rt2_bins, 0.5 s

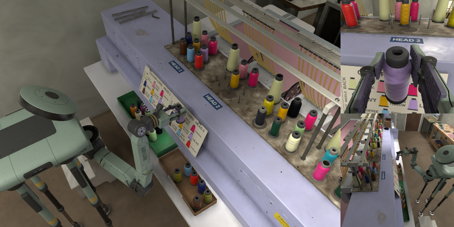R 665 -235 509, 97 11 -20, 11 -99 0, 42. Base. Camera 185 -1057 1561, 31 59 -75, 85 -53 -7

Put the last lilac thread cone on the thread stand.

0 207 107 195 128 120 101 213 128 128 128
